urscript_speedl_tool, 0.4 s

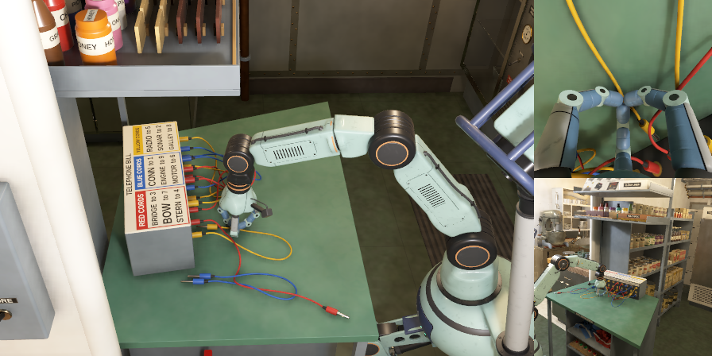R -61 1110 1086, -5 100 0, -92 -5 -40, 3, tips 0 -9 134, 8 5 134, -9 5 134. Base. Camera 1112, 1 65 76, 100 -2 0

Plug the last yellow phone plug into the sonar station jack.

speedl(in_tool([0.029, -0.105, -0.033, 0.02, 0.01, 0.08]), a=5)
rq_move(255)
set_thumb([0.000, 0.023, -0.014])
set_index([-0.027, -0.016, -0.021])
set_middle([0.026, -0.016, -0.021])
set_base([0.000, 0.000, 0.000])
